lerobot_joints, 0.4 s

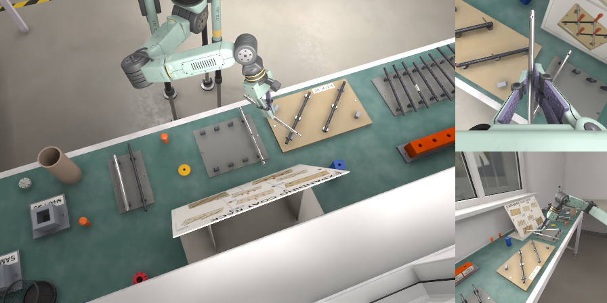R joints 46 100 -63 114 -88 87 38, 718 148 130, 42 27 -87, 54 -84 0, 10. Torso joints 590. Base. Camera 1230 -176 1094, -39 14 -91, 29 96 2
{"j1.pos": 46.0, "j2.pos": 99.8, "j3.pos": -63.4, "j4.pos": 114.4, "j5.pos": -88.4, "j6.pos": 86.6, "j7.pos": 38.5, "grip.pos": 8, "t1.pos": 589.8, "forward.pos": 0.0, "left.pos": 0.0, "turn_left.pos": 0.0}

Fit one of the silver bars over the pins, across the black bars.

{"j1.pos": 34.3, "j2.pos": 99.9, "j3.pos": -67.0, "j4.pos": 109.7, "j5.pos": -88.7, "j6.pos": 82.6, "j7.pos": 33.0, "grip.pos": 0, "t1.pos": 589.8, "forward.pos": 0.1, "left.pos": -0.1, "turn_left.pos": 0.0}
